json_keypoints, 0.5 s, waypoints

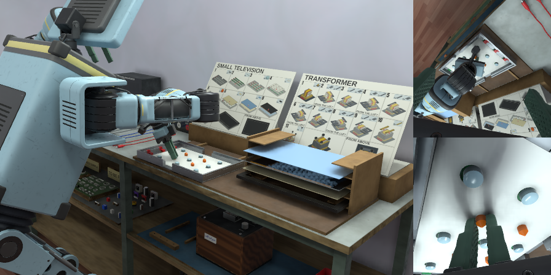R 482 -89 832, 25 -33 -91, 80 60 1, 12. L 365 193 1174, 17 -45 -88, 86 50 -9, 110. Base. Camera -564 -1252 1353, 70 66 -28, 69 -72 3
{"right": {"points": [451.2, -49.8, 941.5, 469.2, -98.6, 832.2, 494.4, -79.5, 832.4]}, "left": {"points": [345.4, 246.6, 1279.7, 421.4, 225.5, 1168.4, 309.4, 160.4, 1180.1]}, "base": [0.0, 0.0, 0.000]}

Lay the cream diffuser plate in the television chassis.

{"right": {"points": [452.7, -50.2, 944.5, 463.7, -103.2, 834.9, 500.9, -75.0, 834.9]}, "left": {"points": [347.5, 246.7, 1279.6, 423.4, 225.6, 1168.1, 311.4, 160.5, 1180.1]}}
